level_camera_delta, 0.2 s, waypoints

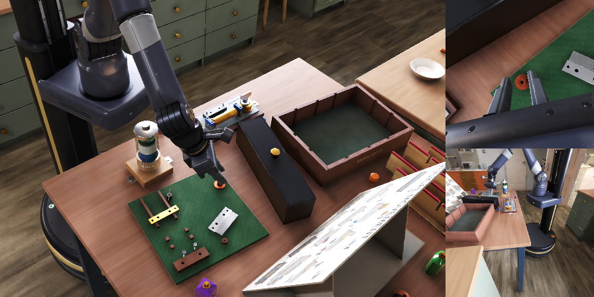R 40 853 741, 48 88 8, 15 0 -99, 28. Base. Camera 1745, 4 72 70, 100 -5 0

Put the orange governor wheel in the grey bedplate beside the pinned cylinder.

R501502500500501500500 B500500500
